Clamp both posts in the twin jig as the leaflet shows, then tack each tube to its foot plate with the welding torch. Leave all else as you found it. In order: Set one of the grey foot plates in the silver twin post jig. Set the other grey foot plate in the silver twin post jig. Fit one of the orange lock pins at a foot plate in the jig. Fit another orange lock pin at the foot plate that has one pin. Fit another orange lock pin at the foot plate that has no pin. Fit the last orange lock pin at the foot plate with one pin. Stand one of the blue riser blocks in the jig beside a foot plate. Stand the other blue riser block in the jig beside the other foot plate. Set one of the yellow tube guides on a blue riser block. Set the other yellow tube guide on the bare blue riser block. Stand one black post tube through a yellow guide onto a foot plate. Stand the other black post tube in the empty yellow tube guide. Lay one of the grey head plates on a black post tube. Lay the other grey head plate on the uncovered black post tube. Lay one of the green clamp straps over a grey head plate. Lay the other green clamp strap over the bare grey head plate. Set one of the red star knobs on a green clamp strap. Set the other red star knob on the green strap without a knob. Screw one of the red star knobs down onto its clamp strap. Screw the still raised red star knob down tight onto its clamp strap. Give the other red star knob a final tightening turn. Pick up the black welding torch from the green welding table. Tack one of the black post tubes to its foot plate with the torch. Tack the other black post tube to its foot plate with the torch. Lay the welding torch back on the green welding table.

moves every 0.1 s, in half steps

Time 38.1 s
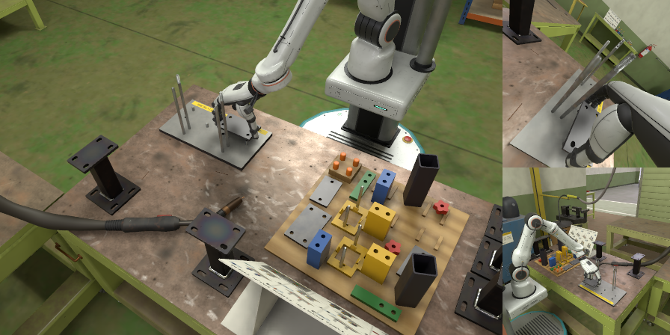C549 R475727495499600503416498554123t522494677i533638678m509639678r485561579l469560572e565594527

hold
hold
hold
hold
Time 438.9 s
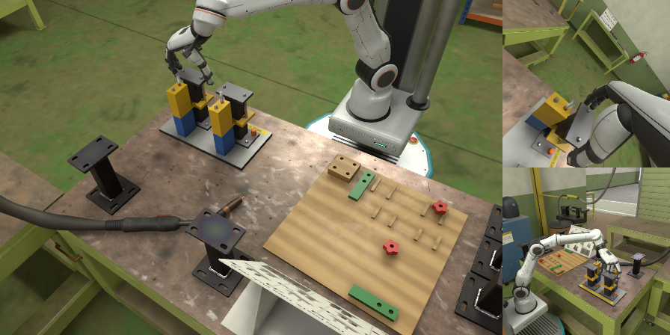C549 R442691521508599514417499556116t521497676i534635678m509635678r486557594l470555585e563637534

hold
hold
hold
hold
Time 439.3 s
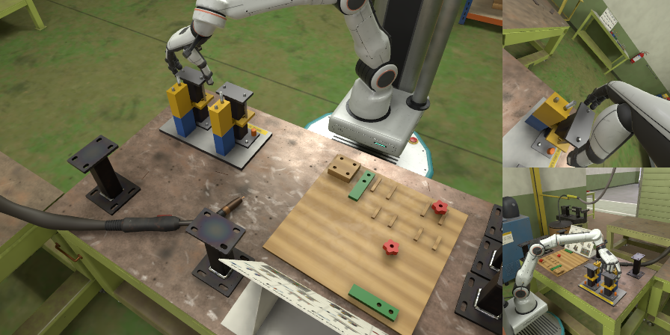C549 R442691521508599514417499556116t521497676i534635678m509635678r486557594l470555585e563637534

hold
hold
hold
hold
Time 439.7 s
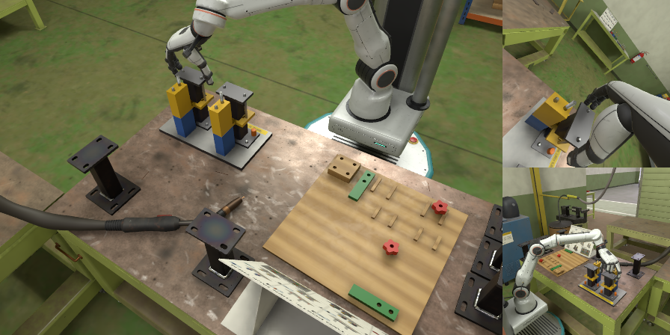C549 R442691521508599514417499556116t521497676i534635678m509635678r486557594l470555585e563637534

hold
hold
hold
hold
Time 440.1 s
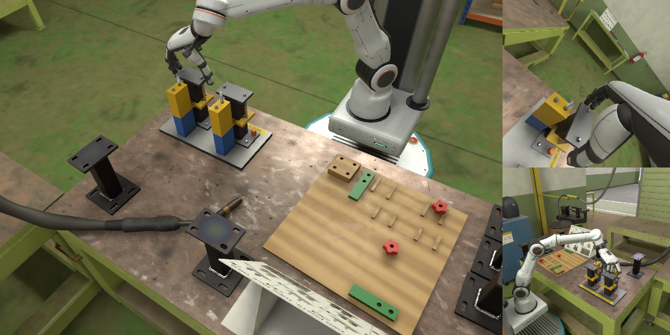C549 R442691521508599514417499556116t521497676i534635678m509635678r486557594l470555585e563637534

hold
hold
hold
hold
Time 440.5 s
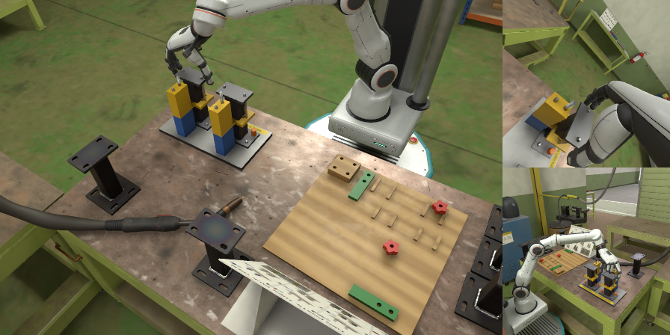C549 R442691521508599514417499556116t521497676i534635678m509635678r486557594l470555585e563637534

R503474501t500503500i500499500m500499500
R504450498500498500500t500508501i500497500m500496500r500500498l500500499
R512436492500488500500t500503500i500499500m500498500r500500501l500501500
R522440485497476499500t500499500r500500501l500500501
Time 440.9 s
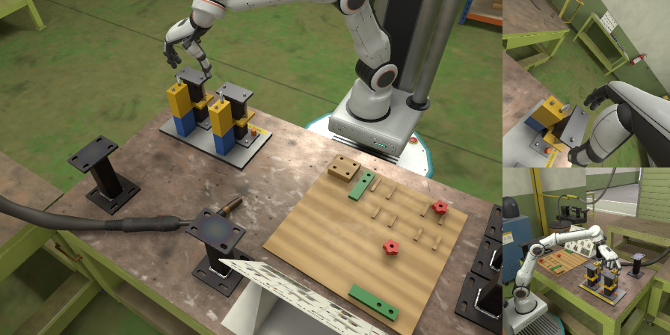C549 R443683520508599514415499553109t521503677i534633678m509633678r486557593l470555584e563637535

R530446479498468501500r500500501l500500501
R535452476498464501500
R540460472496462500500
R541468471496462500500
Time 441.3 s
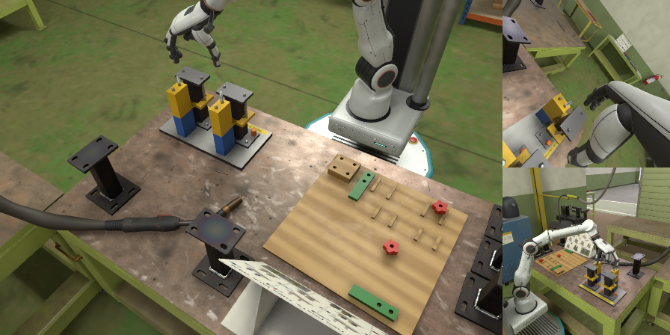C549 R450673515504599514404500529112t521500677i534633678m509633678r486557594l469555585e573632538

R545476469498462501500
R546482466498464501500
R548486465497464499500
R548492465497462499500
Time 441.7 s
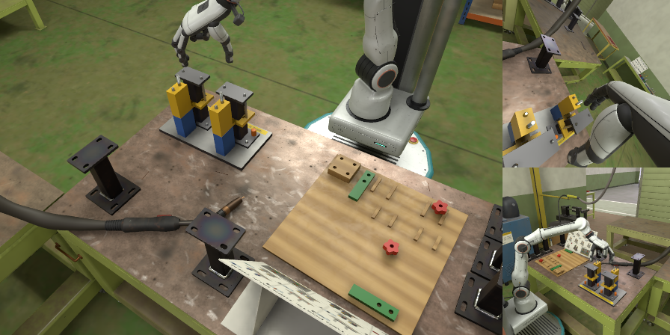C549 R459669508500599514400500501112t521500677i534633678m509633678r486557594l469555585e584629542

R549496465497462499500
R551498464496464497500
R550500462496464497500
R550504462496462497500
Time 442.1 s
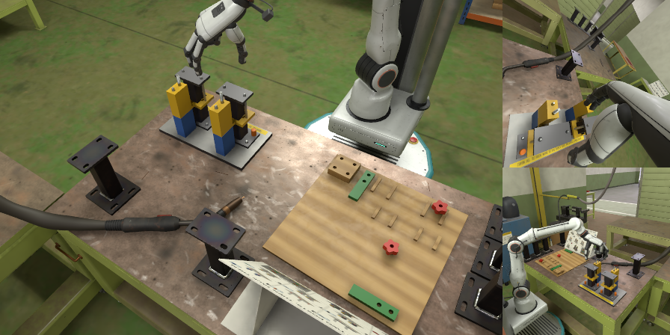C549 R470669500497599513404501472112t521500677i534633678m509633678r486557594l469555585e594628546

R551508464496462497500
R552508465496464497500
R552510465494464496500
R551514464494462496500
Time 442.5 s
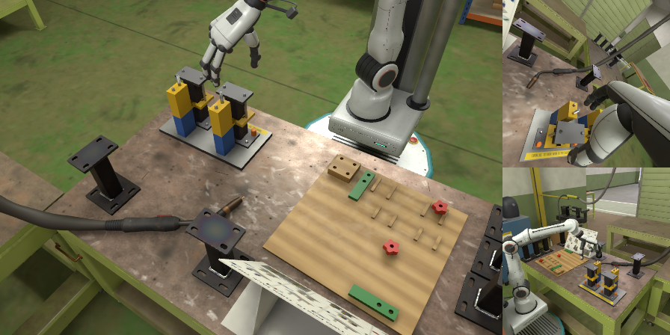C549 R481671492494599511416501446112t521500677i534633678m509633678r486557594l469555585e601627549

R551516464496462495500
R552516465496464495500
R554518465497464495500
R554522465498464496500
